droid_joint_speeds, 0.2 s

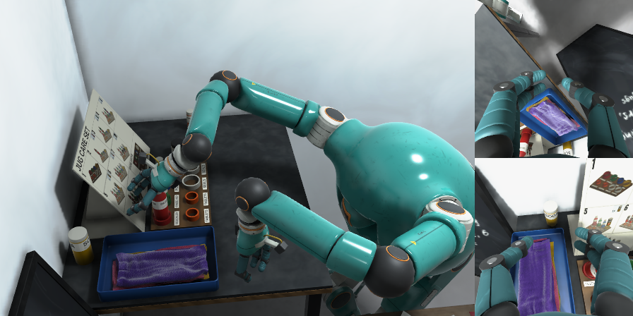R joints 142 69 -94 97 -116 82 -5, 695 -246 205, 68 -31 -66, -42 -91 -1, 65, tips 0 -42 145, 12 41 147, -12 41 147. L joints 139 55 -80 91 -69 96 96, 523 77 164, 1 0 -100, 88 48 0, 24, tips 0 21 145, 12 -20 146, -12 -21 146. Torso joints 305. Base. Camera 900 772 1110, -35 -71 -61, -89 46 -3

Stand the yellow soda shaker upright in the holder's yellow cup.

[-0.23, -0.22, -0.02, -0.47, -0.23, -0.40, -0.22, 0.48, 0.000, 0.000, 0.000, 0.000, 0.000, 0.000, 0.000, 0.000, 0.000, 0.00, 0.00, 0.00, -0.01, 0.00, 0.00, -0.01, 0.80, 0.000, 0.000, 0.000, 0.000, 0.000, 0.000, 0.000, 0.000, 0.000, 0.000, 0.000, 0.000, 0.00]
